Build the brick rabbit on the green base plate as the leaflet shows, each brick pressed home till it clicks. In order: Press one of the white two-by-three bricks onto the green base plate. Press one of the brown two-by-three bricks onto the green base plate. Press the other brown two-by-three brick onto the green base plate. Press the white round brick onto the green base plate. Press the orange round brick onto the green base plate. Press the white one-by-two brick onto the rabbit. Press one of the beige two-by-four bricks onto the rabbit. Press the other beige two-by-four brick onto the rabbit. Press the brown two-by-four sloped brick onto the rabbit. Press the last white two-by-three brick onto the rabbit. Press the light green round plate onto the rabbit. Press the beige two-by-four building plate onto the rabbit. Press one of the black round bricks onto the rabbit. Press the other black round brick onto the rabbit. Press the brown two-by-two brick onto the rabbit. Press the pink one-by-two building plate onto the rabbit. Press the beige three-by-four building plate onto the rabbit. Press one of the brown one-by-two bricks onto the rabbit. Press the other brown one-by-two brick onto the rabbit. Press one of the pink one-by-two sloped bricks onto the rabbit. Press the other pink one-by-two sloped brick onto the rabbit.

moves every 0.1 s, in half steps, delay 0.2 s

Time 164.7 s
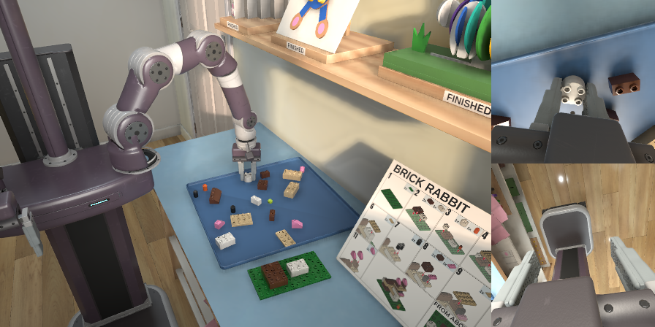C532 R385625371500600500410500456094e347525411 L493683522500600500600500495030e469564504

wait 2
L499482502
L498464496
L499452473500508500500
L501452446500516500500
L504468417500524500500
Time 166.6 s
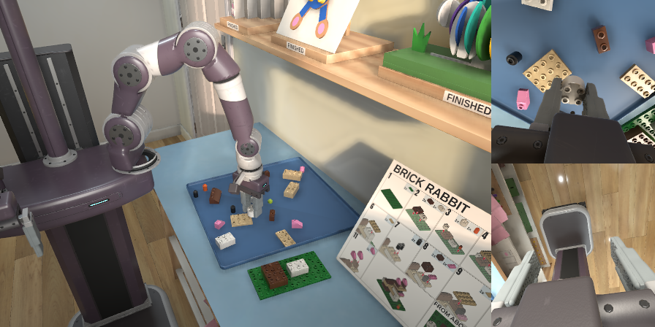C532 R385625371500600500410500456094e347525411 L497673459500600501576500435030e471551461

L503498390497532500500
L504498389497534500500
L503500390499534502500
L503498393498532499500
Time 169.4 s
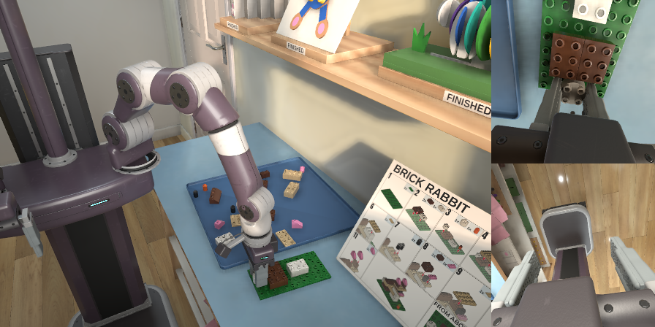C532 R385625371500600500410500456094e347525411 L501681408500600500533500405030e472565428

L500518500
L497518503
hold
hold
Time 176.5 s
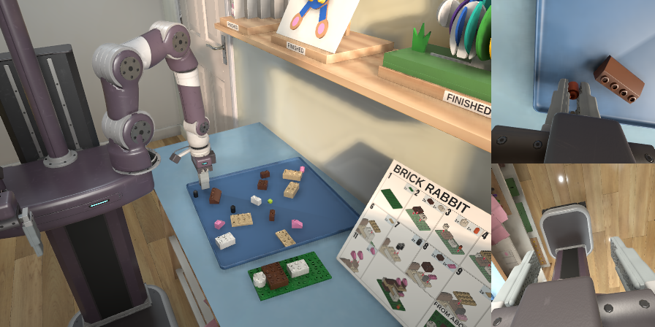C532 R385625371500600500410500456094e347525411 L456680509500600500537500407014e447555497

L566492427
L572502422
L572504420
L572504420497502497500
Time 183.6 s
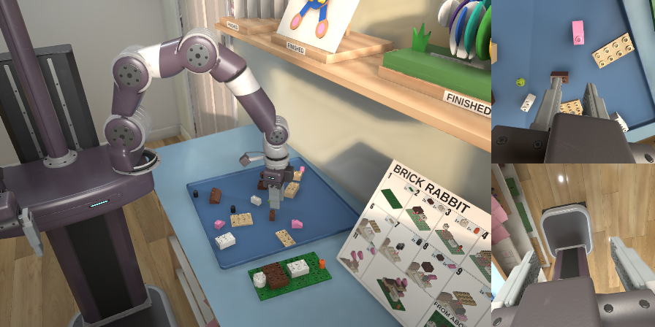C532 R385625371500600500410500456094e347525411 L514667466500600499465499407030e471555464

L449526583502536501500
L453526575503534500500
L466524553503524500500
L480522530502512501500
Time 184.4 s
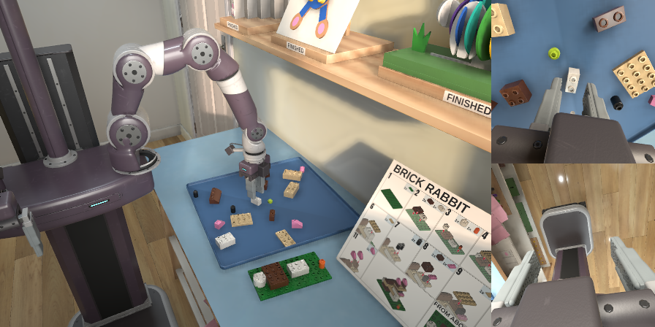C532 R385625371500600500410500456094e347525411 L500677489499600499434499424030e469558480

hold
hold
L499508502
L499518502501502498500
L497526500
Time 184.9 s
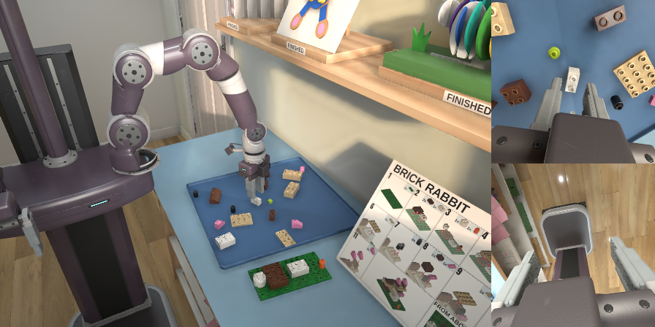C532 R385625371500600500410500456094e347525411 L500677489499600500435499424030e469558480

L497528500
L497518500
L497508500
L500502500
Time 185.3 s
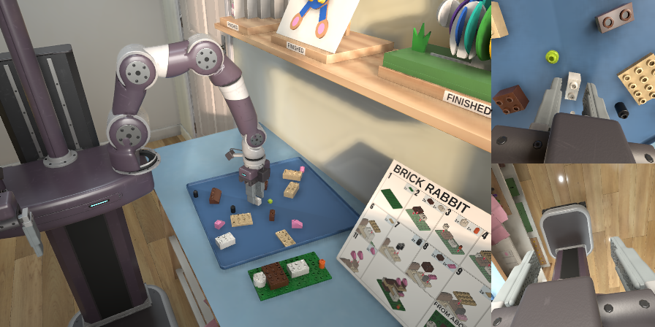C532 R385625371500600500410500456094e347525411 L500682489500600500434500425030e471562480

hold
hold
L497498500500500500470
hold
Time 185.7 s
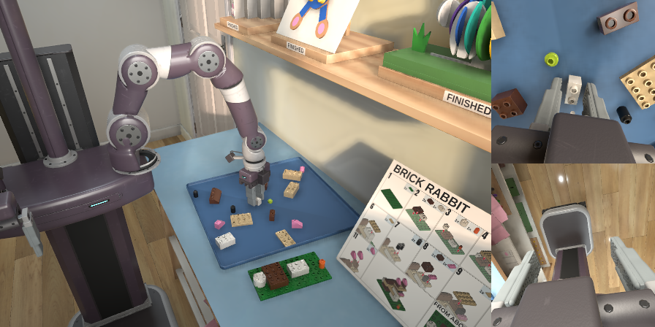C532 R385625371500600500410500456094e347525411 L500683489500600500434500425030e472563481

hold
hold
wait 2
L498482499
L501466496
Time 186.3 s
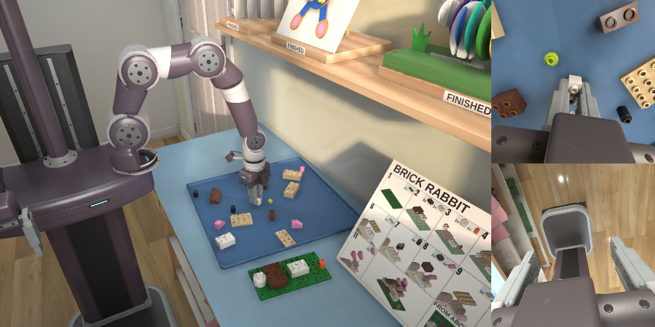C532 R385625371500600500410500456094e347525411 L500683489500600500434500425014e472563481

L508454478500504500500
L517450454500510500500
L527466427500516500500
L534488409497518500500
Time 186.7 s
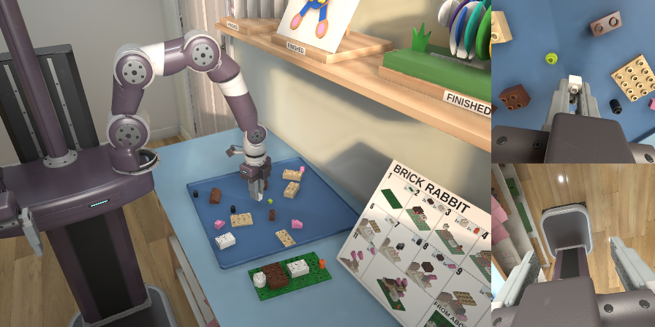C532 R385625371500600500410500456094e347525411 L501676486500600501432501426014e469559478

L538498401497520500500
L538500399498520499500
L538500399498520499500
L538498399498520499500
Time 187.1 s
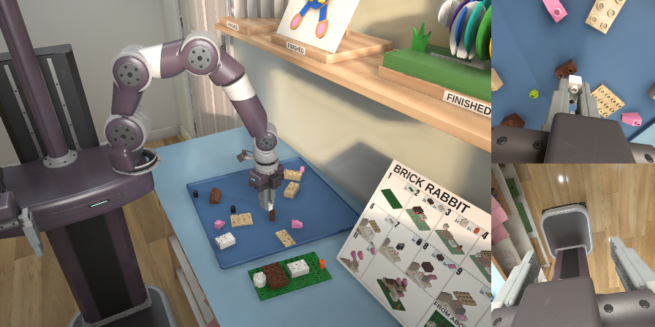C532 R385625371500600500410500456094e347525411 L509673467500600501423500437014e471557467

L536498400497520500500
L536498400497520500500
L539498400498522499500
L538498401498522499500
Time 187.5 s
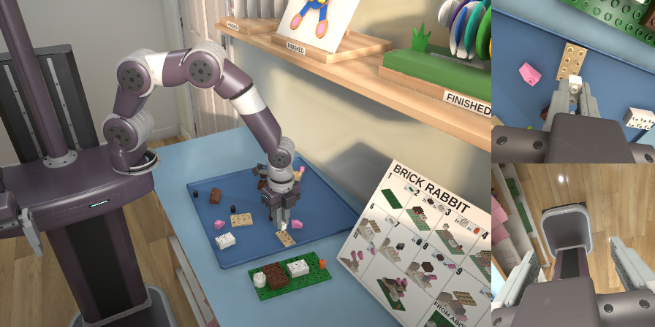C532 R385625371500600500410500456094e347525411 L518673445500600501414500449014e475561455

L537498403497520500500
L533500410498518499500
L523506435497512497500
L511512465497508497500
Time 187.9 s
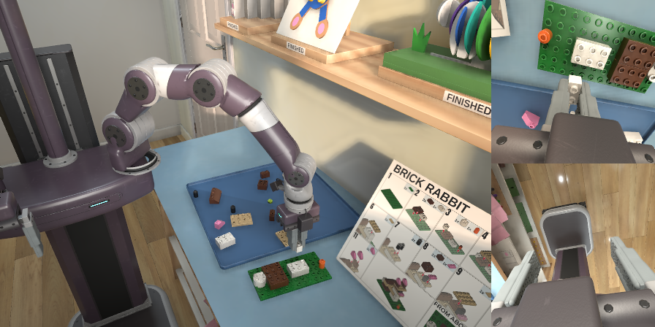C532 R385625371500600500410500456094e347525411 L527673424499600501407500463014e479567443

L504508485498504499500
hold
hold
hold
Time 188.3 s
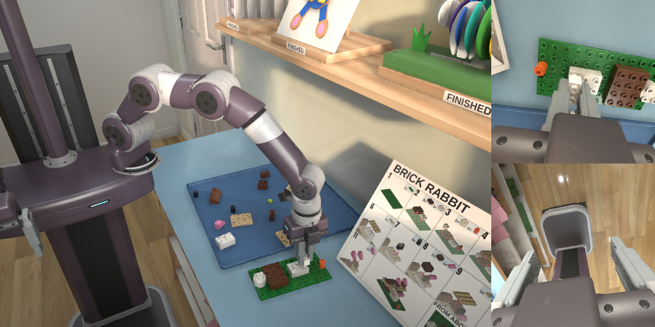C532 R385625371500600500410500456094e347525411 L530675417500600500405500467014e481572438

L497506503
L496510505
L497506503
hold
hold
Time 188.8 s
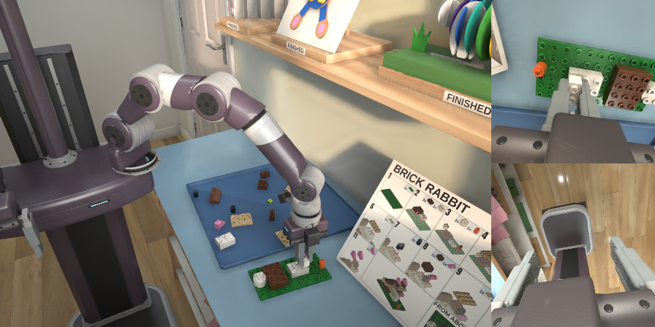C532 R385625371500600500410500456094e347525411 L529676418500600500405500467014e482573438

L497508500
L497518500
L497514500
L496512502500500503500
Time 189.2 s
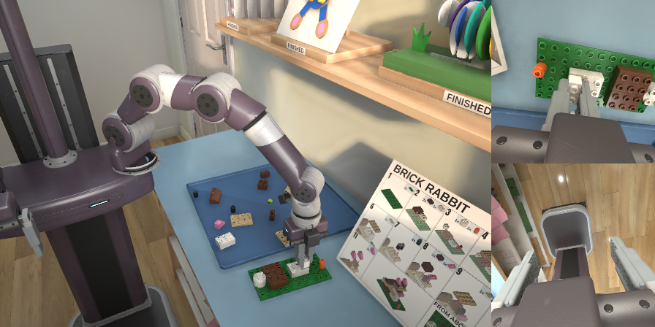C532 R385625371500600500410500456094e347525411 L529677418500600500405500467014e482574438

hold
L497514503
L497514503500500500500
hold
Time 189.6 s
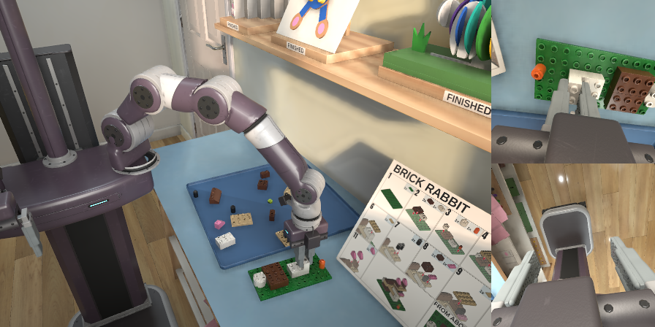C532 R384625371500600500410500456094e347525411 L530678418500600500405500467014e482575438

hold
L496506502
L497500500
hold
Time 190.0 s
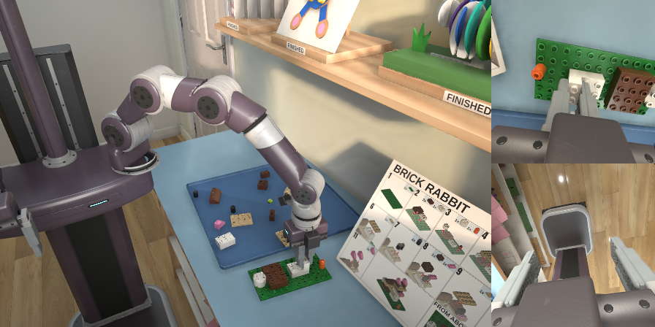C532 R384625371500600500410500456094e347525411 L530678418500600500405500467014e482575438

L499500502500500500512
hold
hold
hold
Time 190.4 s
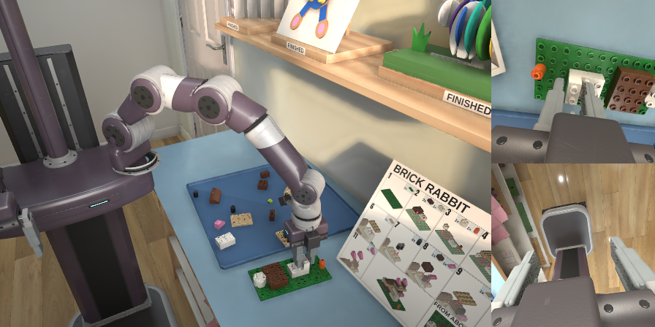C532 R385625371500600500410500456094e347525411 L530678418500600500405500467026e482575438

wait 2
L497480500
L498462506500502500500
L499460536500510500500
L498466571500518500500
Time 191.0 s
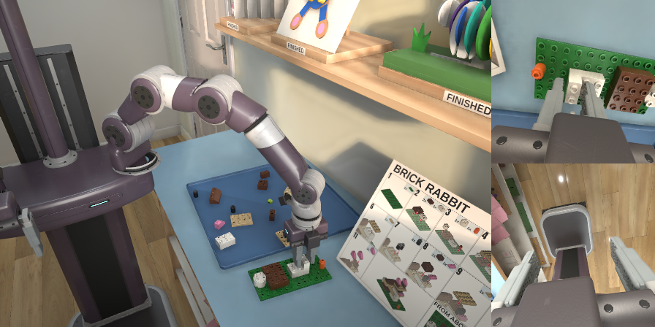C532 R385625371500600500410500456094e347525411 L530677418500600500405500467026e482574438

L499482595500524500500
L501496608500528500500
L500504612500528500500
L500506612500528500519
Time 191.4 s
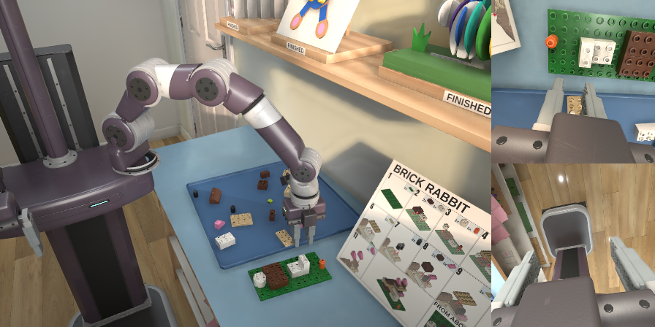C532 R385625371500600500410500456094e347525411 L530670431500600500402500479026e481567446

L499504614502530501500
L498504615502530501500
L499504614501530498500
L500506612501530498500
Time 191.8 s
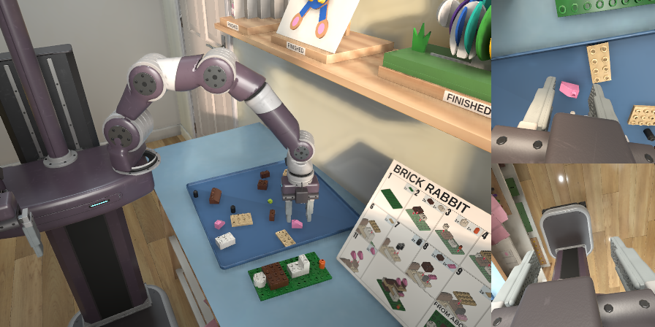C532 R385625371500600500410500456094e347525411 L530672455499600499400499501045e482565459

L500506612503530500500
L499506614503528500500
L499504611501528498500
L499506604500526500500
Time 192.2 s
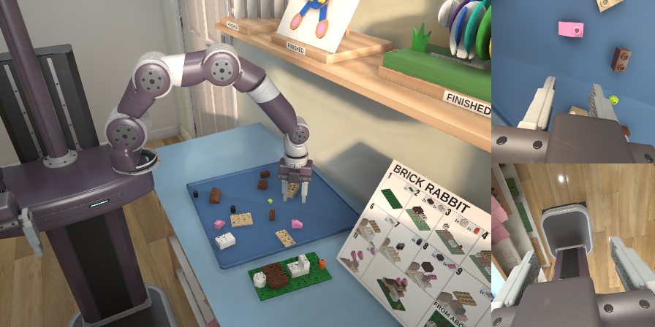C532 R385625371500600500410500456094e347525411 L529673480499600499403500523045e482566473

L501510574501520498500
L501514543503512500500
L499510517
hold
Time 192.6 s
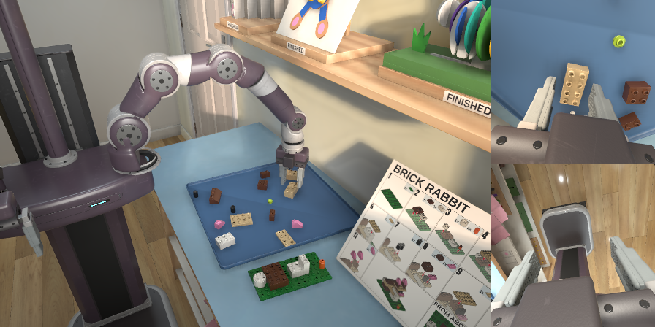C532 R385625371500600500410500456094e347525411 L529675500500600499409500541045e482570485

hold
hold
L499508502
L500518500
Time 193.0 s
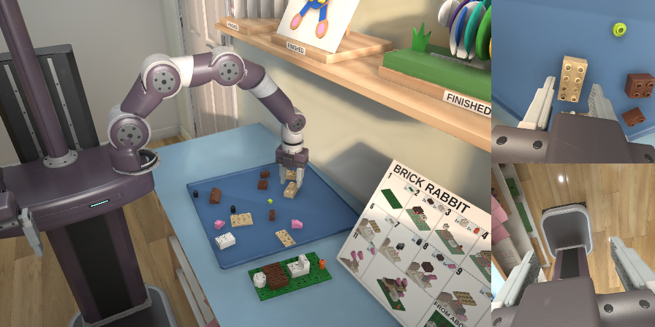C532 R385625371500600500410500456094e347525411 L529677503499600500410499543045e483571486

L500524500
L501524498500500497500
L500518500
L499508502
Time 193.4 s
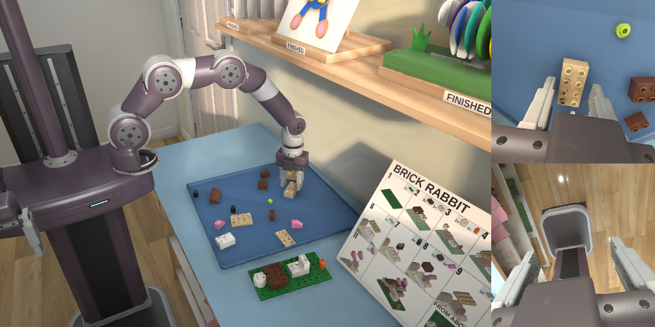C532 R385625371500600500410500456094e347525411 L530680503499600500409499542045e484574487

L497502500
hold
L498498499
L498498499500500500460
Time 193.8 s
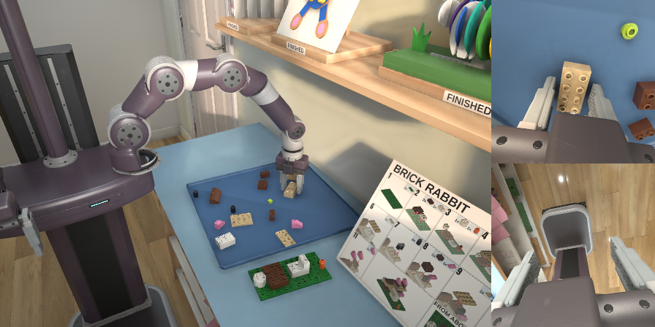C532 R385625371500600500410500456094e347525411 L530683503500600500409500542045e484576487

L498498499500500500460
L498498499500500500469
hold
L499498502
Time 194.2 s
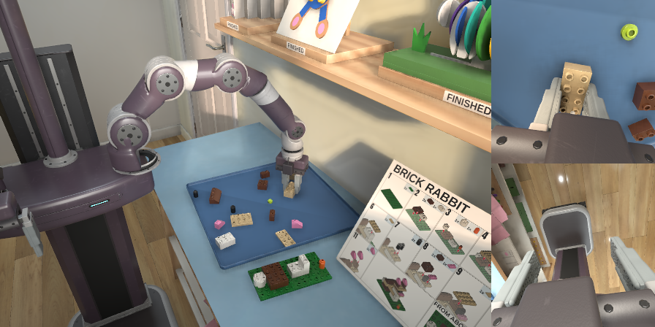C532 R385625371500600500410500456094e347525411 L530683503500600500409500542030e484576487

hold
hold
hold
L498482499
L498466496
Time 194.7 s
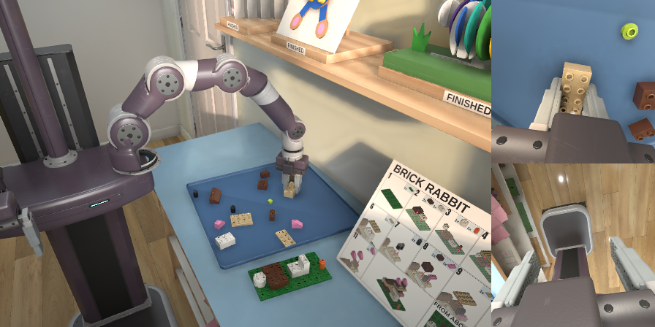C532 R385625371500600500410500456094e347525411 L530683503500600500409500542030e484576487

L495452475500506500500
L491446451500512500500
L487462424500520500500
Re500498500 L487482403499526502500e488480446
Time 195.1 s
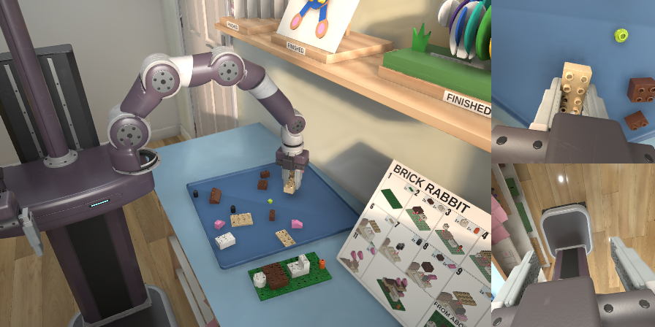C532 R385625371500600500410500456094e347525411 L530676499501600500411501545030e483571485

L486490395499528502500
L485492393499528502500
L483492395499526502500
L486492395497526500500
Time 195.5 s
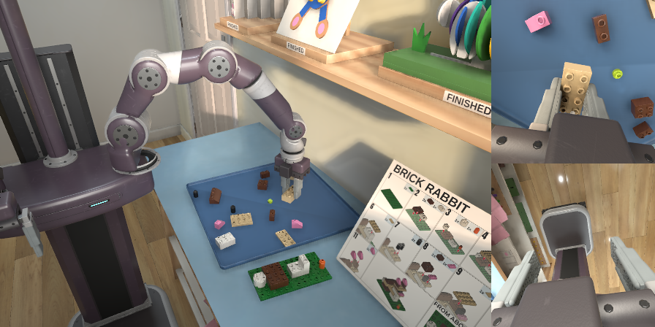C532 R385625371500600500410500456094e347525411 L527672478500600501421500561030e480565474

L485492393498528499500
L485492393498528499500
L485492393499528502500
L485492393499528502500
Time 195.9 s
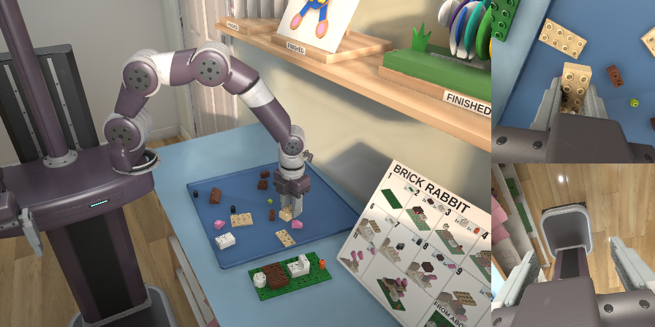C532 R385625371500600500410500456094e347525411 L524670456500600501435500576030e478562461

L485492393497528500500
L485492396497528500500
L485492399498526499500
L486494405498524499500
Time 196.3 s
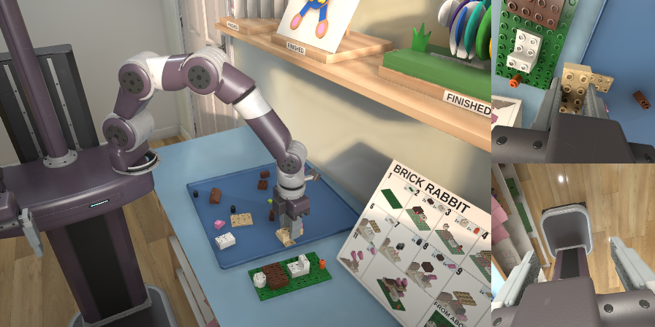C532 R385625371500600500410500456094e347525411 L522669433500600500452500588030e476562448

L490502431497518500500
L494510464497510500500
L496508486
L498500496500502500500
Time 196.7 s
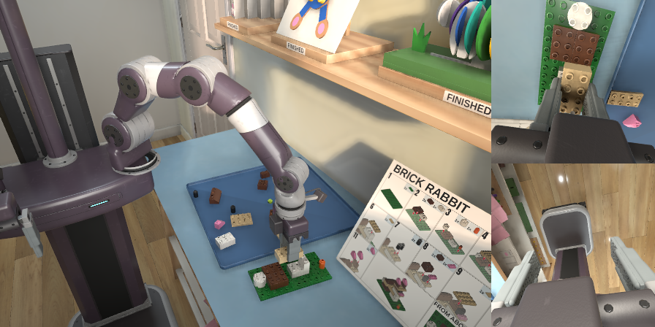C532 R385625371500600500410500456094e347525411 L520669415500600500466500594030e475564438

hold
hold
L498510499
L500522500
